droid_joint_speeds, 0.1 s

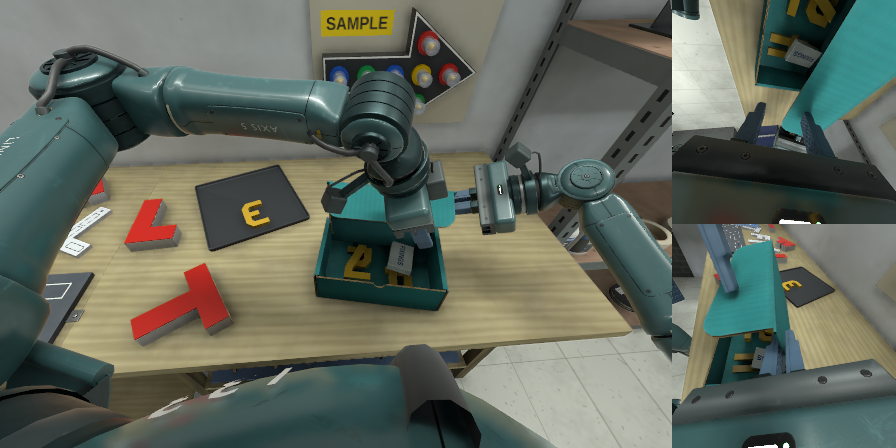R joints 45 30 -36 86 101 -72 -81, 516 -53 165, 2 90 -44, 92 15 35, 6. L joints 95 26 -88 116 -104 71 14, 420 -27 209, 32 -36 -88, 94 24 25, 50. Torso joints 380. Base. Head 15 46. Camera 105 21 509, 67 18 -72, 26 -97 0

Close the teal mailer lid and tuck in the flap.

[-0.45, 0.16, 0.16, 0.50, -0.17, 0.42, -0.51, 1.00, -0.20, -0.01, -0.17, 0.14, -0.35, -0.09, 0.21, 0.55, 0.000, 0.000, 0.000, 0.00, 0.00, 0.00]
